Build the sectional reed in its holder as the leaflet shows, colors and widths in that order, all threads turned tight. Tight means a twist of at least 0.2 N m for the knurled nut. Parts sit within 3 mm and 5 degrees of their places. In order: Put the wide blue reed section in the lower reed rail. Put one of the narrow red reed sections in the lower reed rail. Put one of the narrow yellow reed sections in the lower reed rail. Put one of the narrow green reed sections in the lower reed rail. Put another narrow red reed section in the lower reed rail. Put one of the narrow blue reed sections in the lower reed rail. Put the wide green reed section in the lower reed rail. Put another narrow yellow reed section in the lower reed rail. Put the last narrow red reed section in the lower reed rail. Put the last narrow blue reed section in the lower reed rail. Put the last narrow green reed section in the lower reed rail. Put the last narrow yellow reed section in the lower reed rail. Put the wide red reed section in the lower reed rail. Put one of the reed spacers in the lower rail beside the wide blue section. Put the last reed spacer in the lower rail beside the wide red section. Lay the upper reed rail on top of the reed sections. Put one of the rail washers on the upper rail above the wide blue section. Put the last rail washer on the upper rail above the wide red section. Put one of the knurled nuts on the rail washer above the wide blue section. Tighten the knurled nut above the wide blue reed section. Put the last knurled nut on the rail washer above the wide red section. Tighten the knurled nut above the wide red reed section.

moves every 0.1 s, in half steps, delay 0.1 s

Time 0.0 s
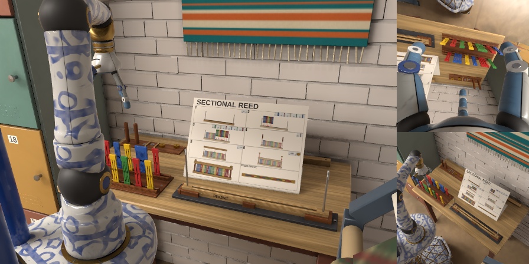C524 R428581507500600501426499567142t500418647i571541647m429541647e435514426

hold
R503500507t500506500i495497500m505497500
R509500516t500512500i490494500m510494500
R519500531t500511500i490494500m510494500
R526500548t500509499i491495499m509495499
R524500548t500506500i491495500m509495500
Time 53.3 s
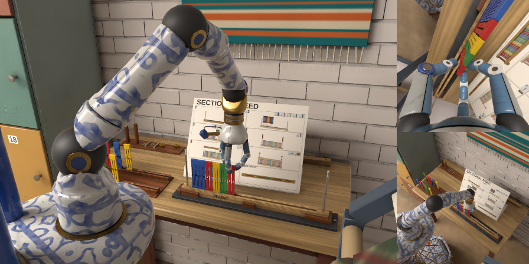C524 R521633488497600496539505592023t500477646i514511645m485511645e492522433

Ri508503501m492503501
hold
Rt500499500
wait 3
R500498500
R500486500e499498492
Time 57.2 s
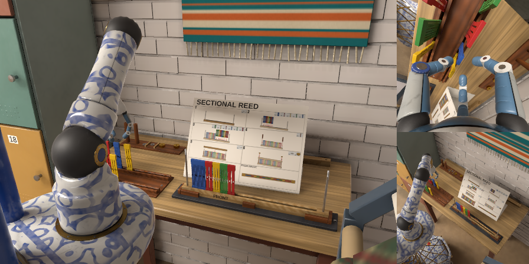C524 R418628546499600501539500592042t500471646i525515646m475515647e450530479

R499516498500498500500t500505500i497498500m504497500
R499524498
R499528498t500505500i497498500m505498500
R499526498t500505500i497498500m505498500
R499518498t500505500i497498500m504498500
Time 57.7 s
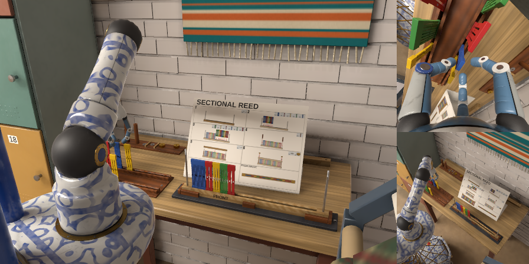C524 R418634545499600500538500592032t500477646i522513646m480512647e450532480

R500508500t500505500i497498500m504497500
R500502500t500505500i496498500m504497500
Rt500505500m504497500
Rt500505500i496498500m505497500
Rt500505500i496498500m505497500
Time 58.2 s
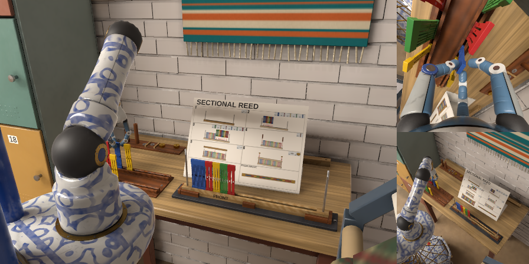C524 R418636545499600500538500592018t500485646i517510646m486508647e450533481

Rt500505500m505497500
R500500500498500501500t500499500i496498500m500500499
Ri496497500
R500500500t500508496i492495496m511493494
Rt500517492i486491491m519488489
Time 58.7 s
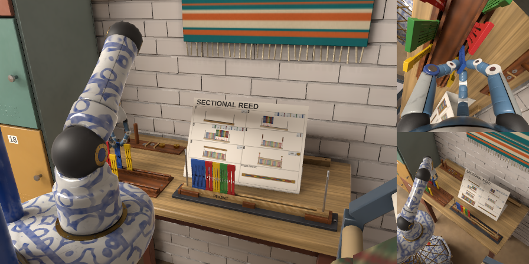C524 R418636545499600500538501592013t500485647i512507647m488508647e450533481

Rt500522488i479488484m525485483
Ri483488487m519485486
Rm516485487
Ri486487489
R500498500
R500486500
R500468500m515484487
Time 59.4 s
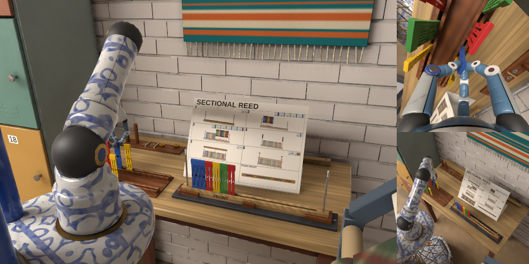C524 R418635545499600499538501592004t500488646i507507644m495507644e450533481

R502440499
R502416499
R504400498i487487490m514483487
R509396496
R530404484e517462459
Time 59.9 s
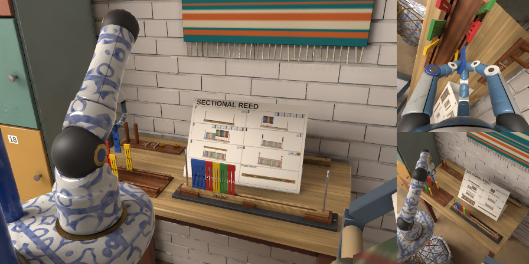C524 R418614545499600500538500592004t500488646i507506644m495506644e450525475

R553418472
R574444460i488486490m514482487
R586468452
R595484448
R599492446496500500500
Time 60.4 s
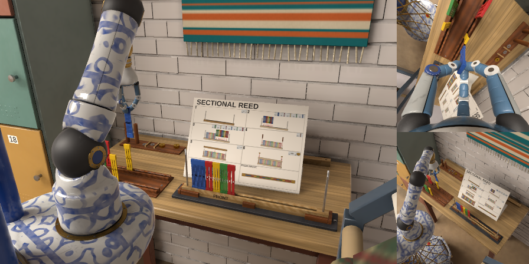C524 R436598535499600501538500593004t500488646i507506644m495506644e456514461

R597494447t501521487i489487490m513482487
R595494448
R595494448e524486452
R595494448498502501500i489487491m512482488
R597494447
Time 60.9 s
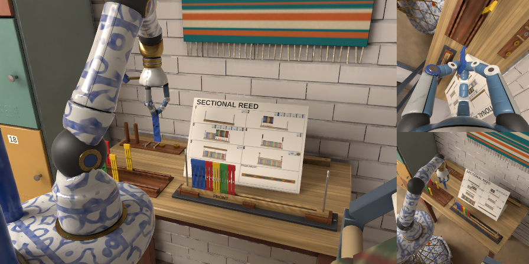C524 R463597520498600499538501592004t500488646i507506644m495506644e462507445

R595494448497500499500
R593494449
R594492451497500499500
R595492448t501522487i490487491m511481488
R595494448498500501500
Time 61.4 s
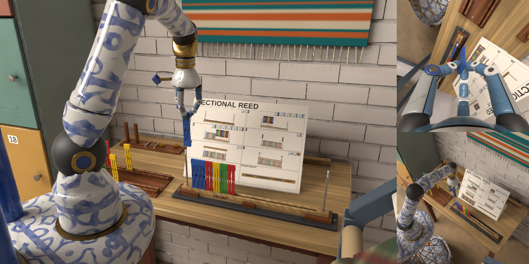C524 R489595506498600498539503592004t500488646i508506644m495506644e466505435

R595494448
R595496448497500499500e532510479
R593498449t501522487i491487492m510481489
R591506450
R583530456497502499500
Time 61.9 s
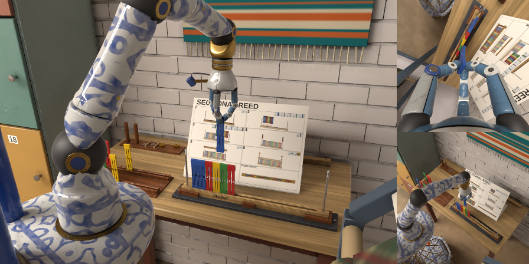C524 R516594492498600497538504592004t500488646i508506644m495506645e474507429

R570558461t501522486m509481489
R547582477
R521598488
R505602496t501523486i492487492m509480489
R498592501t501523486m508480489e535532510
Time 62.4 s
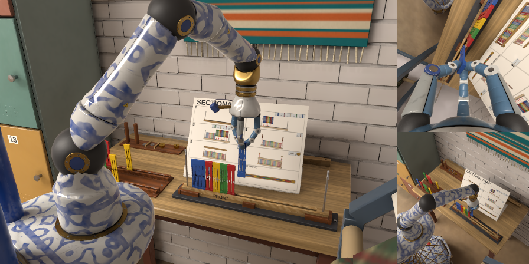C524 R530614484497600495539505592004t500488646i508506644m495506645e486515429

R496568502t501523486i493487493e527526505
R498542501t501523486e514514507
R498518501t501523486
Rt501523486i493486493m508480490
Rt501523486
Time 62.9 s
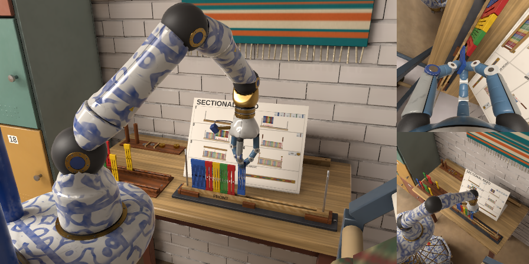C524 R529627484498600496539505592004t500488646i508506644m495506645e492521431

Rt501523486
Rt501523486
R497504503503502501500t501523486
R494508505504502500500t502523486m507480490
R494512505504502498500t502523486
R495514504t502523486
R496516502t502523486
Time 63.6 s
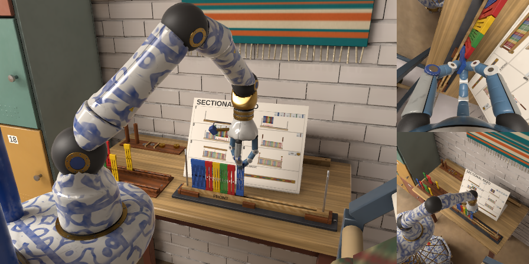C524 R529629485498600498540503591004t500488646i508505644m495505645e492521431

R496514502t502523486
R496512502t502524485
R498510501t502524485
R498506501t502524485
Rt502524485m507481490
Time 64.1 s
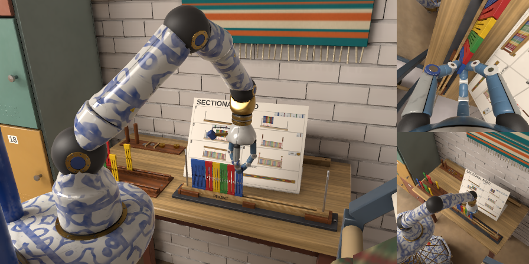C524 R528633486498600498541502591004t500488646i508505644m495505645e493522432

Rt502524485
Rt502523485
Rt501518490i494490495m508488493
Rt500506497i498496498m502495498
R500502500t500499500i501500500m499500500
Rt500499500i501501500m499500500
Rt500499500i502501500m498501500
Rt500499500i502501500m497501500
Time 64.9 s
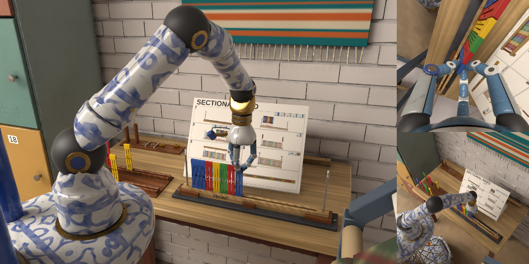C524 R528633486498600498541502591007t500485647i509506644m494506645e493522432

Rt500495499i506503500m492503500
Rt500488499i513506501m484507501
Rt500486500i514507502m483508502
Rt500491500m488505501
hold
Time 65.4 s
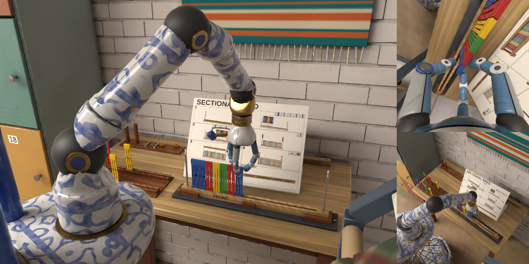C524 R528633486498600498541502591031t500474646i519512645m481512646e493522432

hold
Rm499500500
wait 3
R500498500
R500488500
R497472499
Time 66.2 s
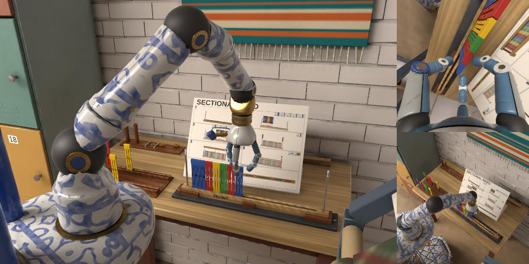C524 R528633486498600498541502591041t500471646i524514646m475514646e493522432

R484454498
R466446498
R437462496
R410486495
R397500496
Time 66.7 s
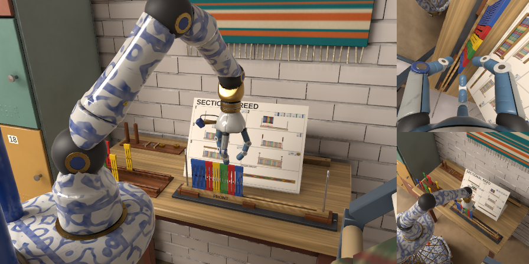C524 R517622485499600498541502591041t500471646i524514646m475514646e485514429

R396502499
R396502503
R397504510
R396504518501498502500
R400502528
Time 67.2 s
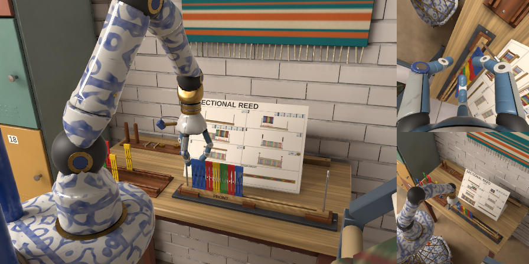C524 R488623487499600498541502591041t500471646i524514646m475514646e470506431

R404502535e479498522
R406502540
R407504542
R407504547501498502500
R408502548
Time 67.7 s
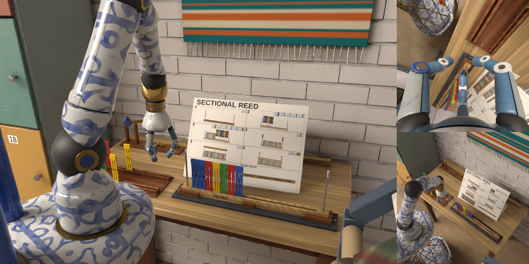C524 R461624497499600499540502592041t500471646i524514646m475514646e463505438

R410502548
R409504546
R408504548
R408502548502500499500e478520549
R410502548
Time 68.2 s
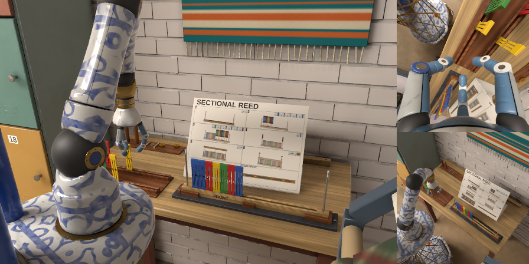C524 R436625510499600498539502592041t500471646i524514646m475514646e457508451

R410504548503498501500
R409504546
R414502543
R425504538
R452512524503500501500
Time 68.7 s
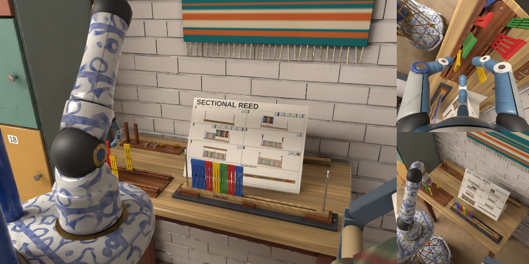C524 R411626523499600499539501592041t500471646i524514646m475514646e448515466

R479516512
R495510502
R500504500
hold
hold
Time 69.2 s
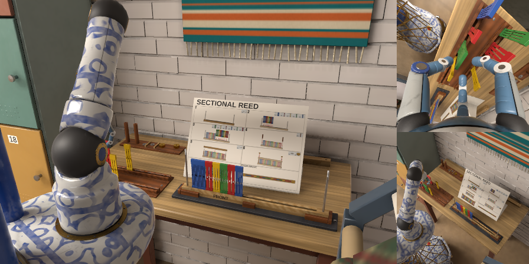C524 R406629525498600500539501592041t500471646i524514646m475514646e444519470

R500506500t500502500i499499500m501499500
R500514500t500504500i497498500m503498500
R502522499
R502528499t500504500i497498500m503498500
R500524500t500504500i497498500m503498500
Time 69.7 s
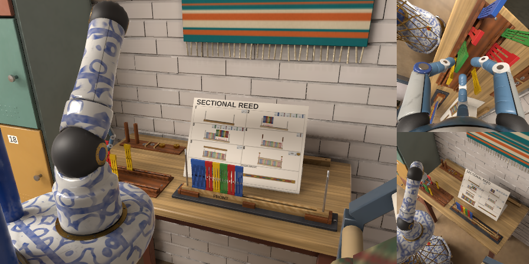C524 R406632525498600500539501592035t500475646i522513646m477513646e444520472

R500516500t500504500i497498500m503498500
R500508500t500504500i497498500m503499500
Rt500504500i497498500m504499500
Rt500504500i497498500m503499500
Rt500504500i497498500m503498500
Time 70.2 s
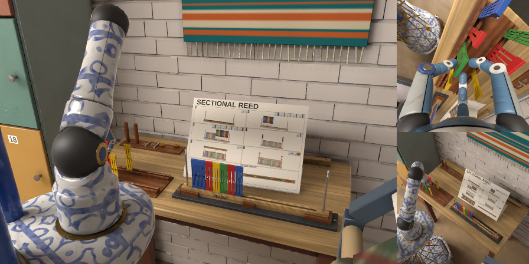C524 R406636525498600500539501592025t500481646i518510646m482511646e444522473

Rt500504500i496498500m503498500
Rt500504500m503498500
Rt500504500i496498500m503498500
Rt500504500i496498500m503498500
Rt500499500i496497500m504498500
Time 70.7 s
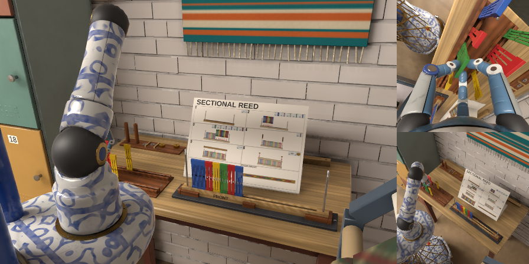C524 R406636525498600500539500592015t500486646i513508647m486508646e444522473

Ri501500500
Rm504497500
Rm504497500
Ri499499500m500499500
Rt500508497i490494495m508495495
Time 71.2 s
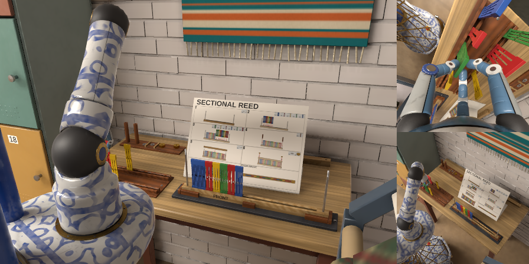C524 R406635525498600500539501592013t500484647i514508647m490506647e444522473

Rt500515493i481489489m516490489
Rt500519489i478487484m522487483
Ri484488488m518487486
Rt500519490
Ri485488489m516486487
Ri485487489
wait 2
R500486500
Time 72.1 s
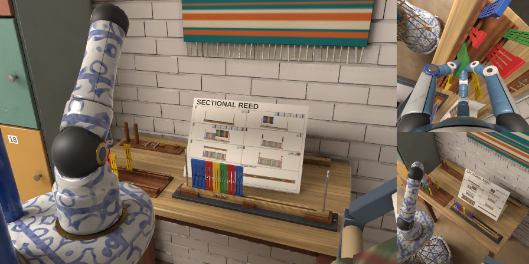C524 R406636525498600500539501592003t500487646i506505644m494505644e444522473

R500468500t500519489i486486489m516485487
R502442499e508476474
R502418499e509468463
R504404498e506464455
R507398497i487486489m515484487e505466454
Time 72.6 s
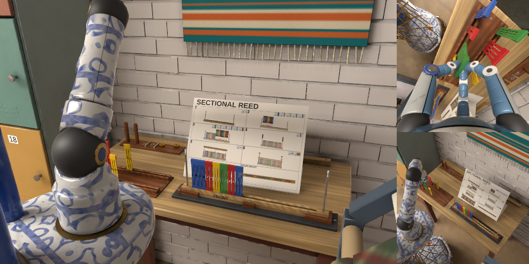C524 R407621525498600501539500592003t500487646i506505644m494505645e445517468

R525402491
R547412483
R570432475
R587454469
R597472467i488485489m514484487
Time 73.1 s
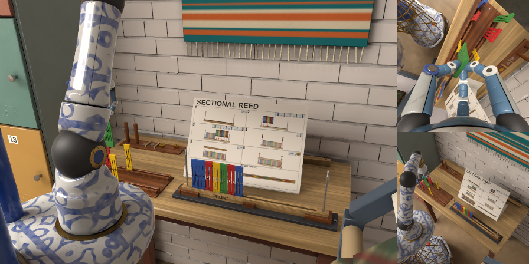C524 R419598521498600501538500592003t500487646i506505644m494505645e448506452

R599480466
R599482466
R601484465
R601484465i489486490m513484488
R600484463
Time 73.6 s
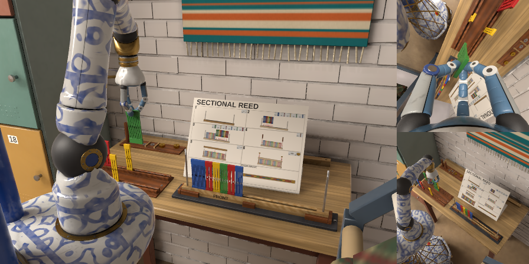C524 R446592512498600501538500592003t500487646i506505644m494505645e449501436

R598484464
R599486466
R600488468t500520488i490485490
R601490467
R601492465497500499500
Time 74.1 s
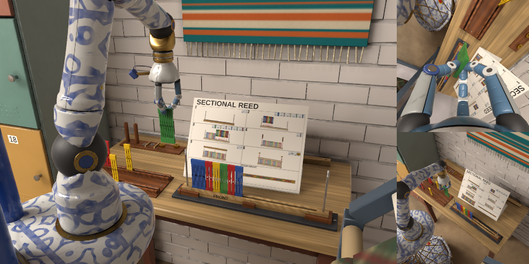C524 R474588502498600501538500592003t500486646i506504644m494504645e450499429

R600492468t500519489i482489486m519488485e537508494
R600494468497500499500
R601496467
R600500468497500499500
R600500468
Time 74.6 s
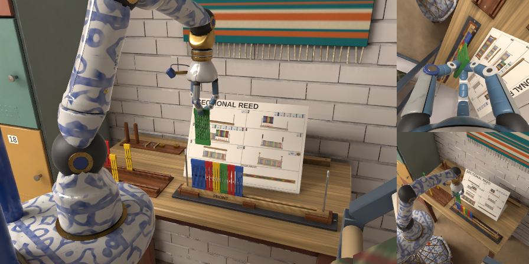C524 R502587493498600499538502592003t500487646i506505644m494505645e460501428

R600500470497500499500
R600504470
R596518470497500499500
R589534473
R569560478
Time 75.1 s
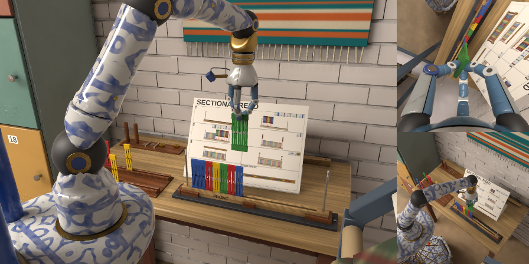C524 R530589484497600497538504592003t500487646i506505644m494505645e475508429

R546584486499500498500
R522598495
R504604500e536528506
R498600501
R498590501
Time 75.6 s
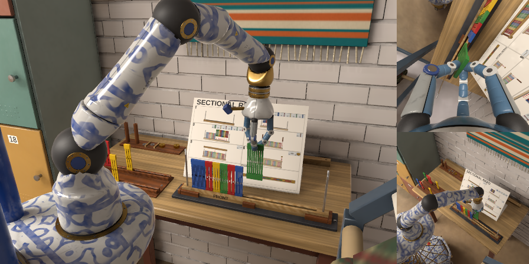C524 R539614481497600496538505592003t500487646i506505644m494505645e488517431

R496564502
R496538500
R497518499
hold
hold
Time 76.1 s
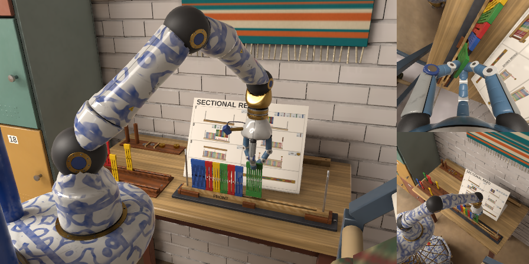C524 R538627482498600496538505592003t500487646i506505644m494505645e493522433

hold
hold
R495502502503500501500
R491508504
R493512503
R495514502
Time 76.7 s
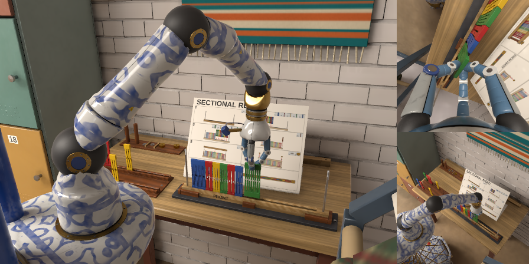C524 R537628482498600497538504592003t500487646i506505644m494505645e493522433

R496514502
R496514502
R496512502
R498510501
hold
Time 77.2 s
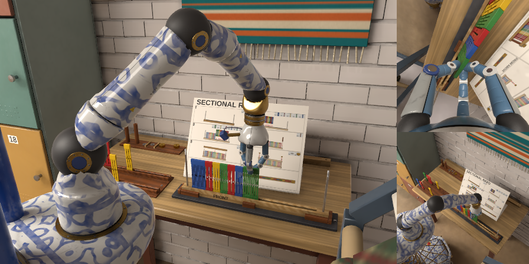C524 R536632483498600497538504592003t500487646i506505644m494505645e494523434

hold
R500502500t500514493i487491490m514490489
Rt500505498i495497497m505496497
Rt500499500i501500500m499500500
Rt500499500i501501500m499501500
Rt500498500i501501500m499501500
Ri502501500m498501500
Rt500495499i506503500m493503500
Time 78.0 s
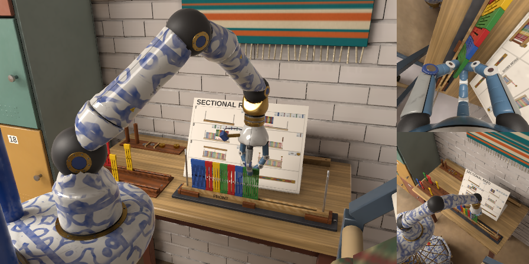C524 R536632483498600497538504592008t500484646i507507644m493507645e494524434

Rt500488500i513506502m487506501
Rt500487500i515507502m485507501
Rt500492501i512505502
Ri507503501m493503501
hold
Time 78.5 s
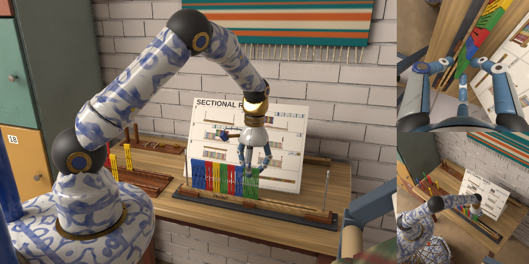C524 R536633483498600497538504592037t500471646i521513646m478513646e494524434

Ri502501500
hold
hold
hold
R500496500
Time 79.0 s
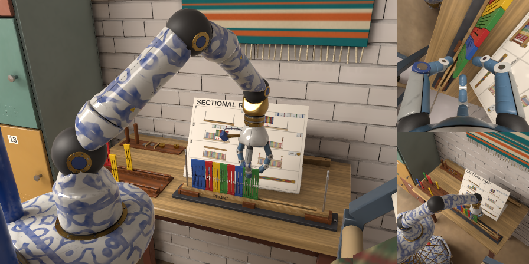C524 R536633483498600497538504592042t500471647i525515646m475514646e494524434

R500486500
R496472502
R485454511
R470444527
R447464548
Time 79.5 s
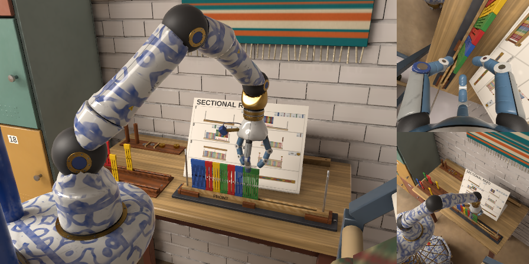C524 R535626484498600497538503592042t500471647i525515646m475514647e491521433

R429490565
R421502573
R420504571
R420504571
R420504571e482506537
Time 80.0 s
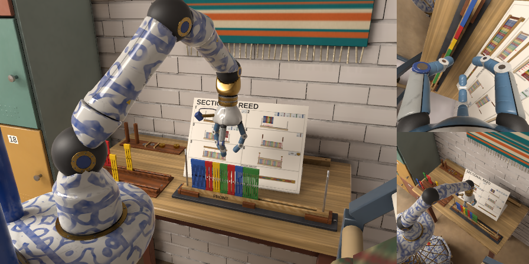C524 R516622501498600497538504592042t500471647i525515646m475514647e483518442

R418504570e482508537
R416502567
R412502562
R409504557
R407504551502500499500
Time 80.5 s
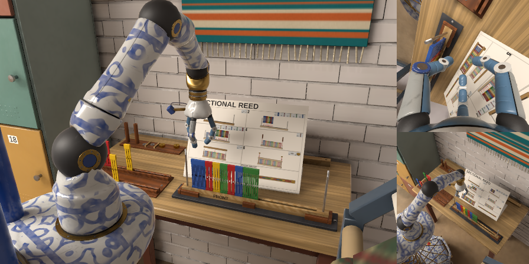C524 R493623520498600497538504592042t500471647i525515646m475514647e477520454

R405504547
R402502540503500501500
R398502536503500501500
R397504529
R398504527502500499500
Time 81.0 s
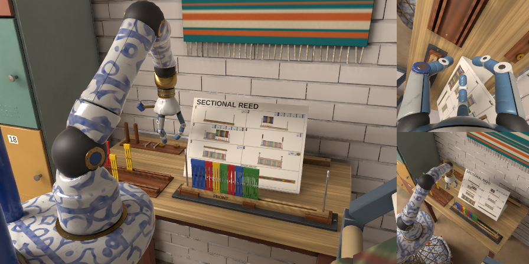C524 R465625532498600498538503592042t500471647i525515646m475514647e466520463

R396502523e462504524
R395502521502500499500
R402504520
R412506520503500501500
R442512513
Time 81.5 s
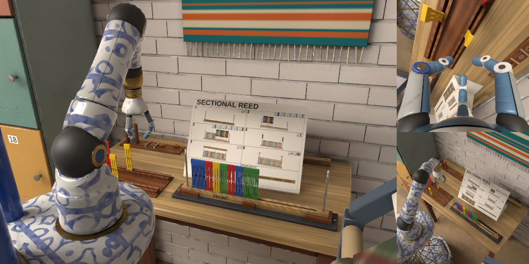C524 R437626539499600499538501592042t500471647i525515646m475514647e454522471

R474516505
R492510501
hold
hold
R502500499
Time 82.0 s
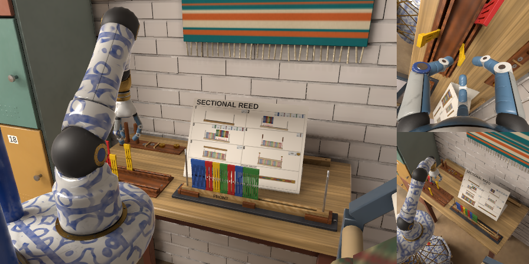C524 R428628541498600500539501592042t500471647i525515646m475514647e450524474

hold
hold
R500506500t500506500i496497500m504498500
R500514500
R500524500502498499500t500506500m504498500
R500528500t500506500i496498500m504497500
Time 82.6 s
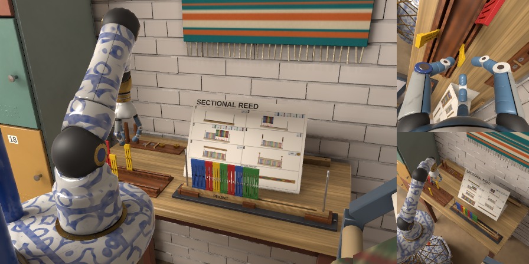C524 R429630541498600500539501592035t500475647i523513646m478513647e450524474

R500524500t500506500i496498500m504497500
R502518499t500506500i496498500m504497500
R502510499t500506500i496498500m505498500
Rt500506500i496498500m505498500
Rt500506500i496498500m505498500
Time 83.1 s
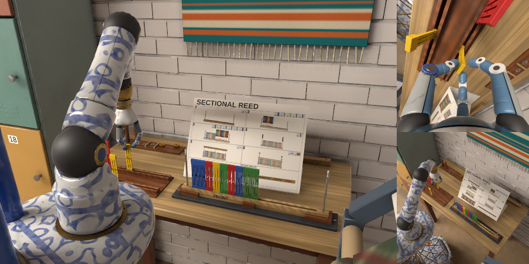C524 R429636541499600501538500593021t500484647i517510647m483509647e450527477

Rt500506500i496497500m504497500
Rt500502499i499499499m501499499
Rt500508495i491494495m510494494
Rt500515491i482489489m518489488
Rt500520488i477486484m523485484
